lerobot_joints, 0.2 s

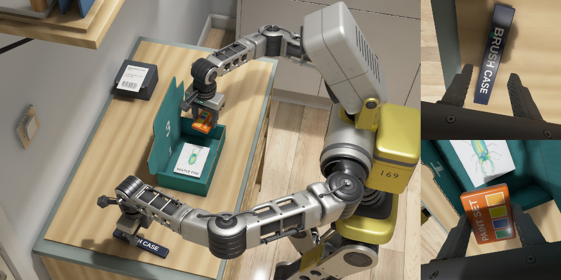R joints 81 23 -74 89 81 -102 -15, 472 -81 126, 0 0 -100, 98 -21 0, 54. L joints 97 43 -111 67 101 -77 13, 549 319 70, 0 -1 -100, -17 -99 0, 48. Torso joints 415. Base. Camera 146 1031 1452, 17 -61 -78, -96 -27 0
{"right_j1.pos": 80.5, "right_j2.pos": 23.5, "right_j3.pos": -73.8, "right_j4.pos": 88.8, "right_j5.pos": 80.9, "right_j6.pos": -102.2, "right_j7.pos": -14.6, "right_grip.pos": 49, "left_j1.pos": 96.7, "left_j2.pos": 42.7, "left_j3.pos": -110.5, "left_j4.pos": 67.3, "left_j5.pos": 101.1, "left_j6.pos": -77.0, "left_j7.pos": 12.6, "left_grip.pos": 44, "t1.pos": 414.6, "forward.pos": 0.0, "left.pos": 0.0, "turn_left.pos": 0.0}

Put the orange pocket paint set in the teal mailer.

{"right_j1.pos": 80.3, "right_j2.pos": 13.0, "right_j3.pos": -75.9, "right_j4.pos": 79.2, "right_j5.pos": 78.4, "right_j6.pos": -99.7, "right_j7.pos": -22.6, "right_grip.pos": 44, "left_j1.pos": 96.7, "left_j2.pos": 42.7, "left_j3.pos": -110.5, "left_j4.pos": 67.5, "left_j5.pos": 101.2, "left_j6.pos": -77.0, "left_j7.pos": 12.7, "left_grip.pos": 44, "t1.pos": 414.5, "forward.pos": 0.0, "left.pos": 0.0, "turn_left.pos": 0.0}
